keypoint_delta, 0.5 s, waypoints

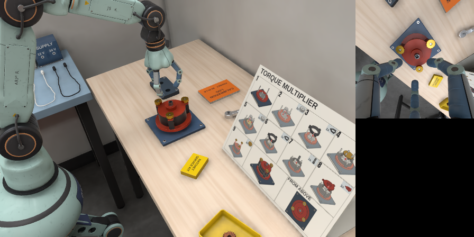R -129 618 958, 1 100 0, 72 -1 -70, 60, tips 0 -38 146, 33 19 147, -33 19 147. Base. Camera 791, -8 62 78, 99 14 0

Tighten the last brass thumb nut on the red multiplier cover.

R413491456495499503502499496t500500500i500500500m500500500 B500500500
